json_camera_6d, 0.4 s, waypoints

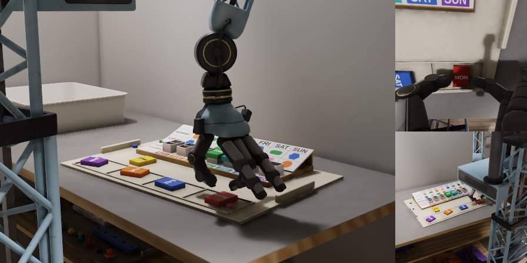R 52 114 1150, 6 98 16, 70 7 -71, 41, tips 0 -33 158, 30 124 157, 0 31 160, -30 125 157. Camera 1199, 0 -98 -22
{"arm": {"position": [0.052, 0.114, 1.150], "rotation": [0.708, -0.161, 0.688, 0.704, 0.072, -0.707], "gripper": 0.041, "thumb": [0.000, -0.033, 0.158], "index": [0.030, 0.124, 0.157], "middle": [0.000, 0.031, 0.160], "ring": [-0.030, 0.125, 0.157]}}

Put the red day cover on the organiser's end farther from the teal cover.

{"arm": {"position": [0.051, 0.122, 1.146], "rotation": [0.711, -0.158, 0.686, 0.701, 0.072, -0.710], "gripper": 0.041, "thumb": [0.000, -0.034, 0.158], "index": [0.030, 0.125, 0.157], "middle": [0.000, 0.031, 0.161], "ring": [-0.030, 0.125, 0.157]}}
